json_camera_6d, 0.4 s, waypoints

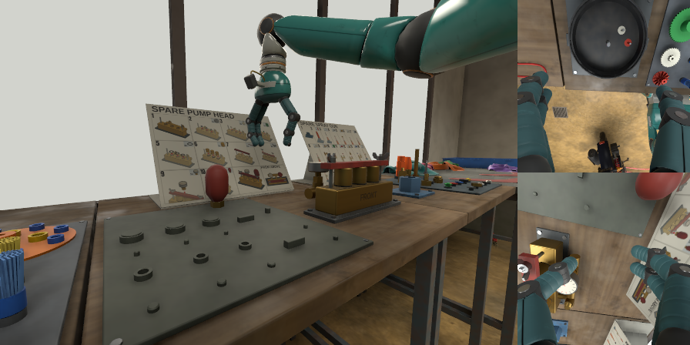R 31 -77 520, -1 99 11, -77 -8 63, 66, tips 0 -42 145, 12 41 146, -12 41 146. L -577 -49 -113, 0 100 10, 82 -6 56, 126, tips 0 75 145, 12 -74 147, -12 -74 147. Base. Head -34 6. Camera 132, 0 -99 -10
{"right": {"position": [0.031, -0.077, 0.520], "rotation": [-0.639, 0.082, -0.765, -0.769, -0.076, 0.634], "gripper": 0.066, "thumb": [0.000, -0.042, 0.145], "index": [0.012, 0.041, 0.146], "middle": [-0.012, 0.041, 0.146]}, "left": {"position": [-0.577, -0.049, -0.113], "rotation": [-0.566, -0.082, 0.820, 0.824, -0.055, 0.563], "gripper": 0.126, "thumb": [0.000, 0.075, 0.145], "index": [0.012, -0.074, 0.147], "middle": [-0.012, -0.074, 0.147]}, "base": [0.000, 0.000, 0.000], "head": [-0.601, 0.101]}

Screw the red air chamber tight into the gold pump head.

{"right": {"position": [-0.002, -0.076, 0.518], "rotation": [0.044, 0.103, -0.994, -0.999, -0.007, -0.045], "gripper": 0.066, "thumb": [0.000, -0.042, 0.145], "index": [0.012, 0.041, 0.146], "middle": [-0.012, 0.042, 0.146]}, "left": {"position": [-0.577, -0.049, -0.113], "rotation": [-0.566, -0.082, 0.820, 0.824, -0.056, 0.563], "gripper": 0.126, "thumb": [0.000, 0.075, 0.145], "index": [0.012, -0.074, 0.147], "middle": [-0.012, -0.074, 0.147]}, "base": [0.000, 0.000, 0.000], "head": [-0.601, 0.101]}
